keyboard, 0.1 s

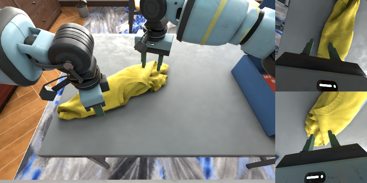R 51 348 367, 1 100 0, -96 1 29, 45. L -121 365 207, -1 100 -1, -36 0 93, 48. Base. Head 0 54. Camera 414, 0 81 58, 100 0 0

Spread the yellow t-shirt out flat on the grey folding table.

R> f8 L> f8
